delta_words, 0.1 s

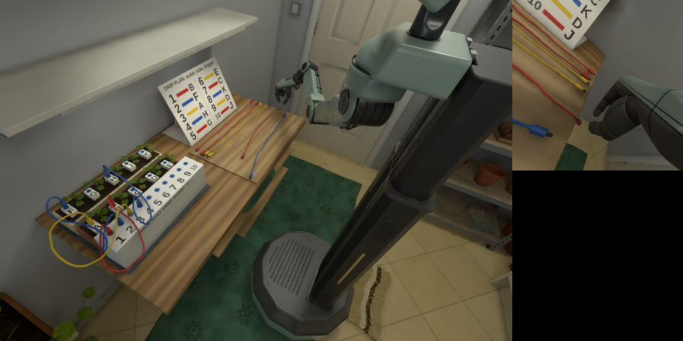R 221 763 1333, 6 99 9, -85 0 53, 4, tips 19 39 149, 21 72 150, 8 52 89, -14 48 80. Base. Camera 1613, 6 72 69, 100 -9 0

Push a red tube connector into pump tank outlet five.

R left 6 up 2 near 12 tipaway 1 tipright 1 close 4t500504500i501495500m500500500r500500500 B500500500
